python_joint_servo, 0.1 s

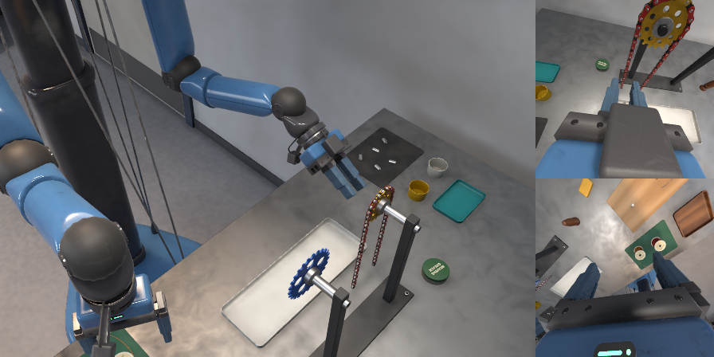R joints 0 47 69 0 -115 -157, 678 -215 296, 2 0 -100, -38 -92 -1, 94. L joints 14 1 105 10 -47 -12, 618 324 208, 86 9 -50, 10 -100 0, 23. Torso joints 817. Camera 1093 -289 1032, -54 43 -73, 63 78 0
right.servo_j([-0.002, 0.828, 1.198, 0.000, -2.005, -2.749])
right.gripper.move(0.094)
left.servo_j([0.251, 0.013, 1.835, 0.180, -0.814, -0.201])
left.gripper.move(0.023)
torso.move(0.817)

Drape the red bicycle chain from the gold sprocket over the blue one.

right.servo_j([-0.002, 0.829, 1.194, 0.000, -2.003, -2.749])
left.servo_j([0.221, 0.093, 1.662, 0.147, -0.718, -0.169])
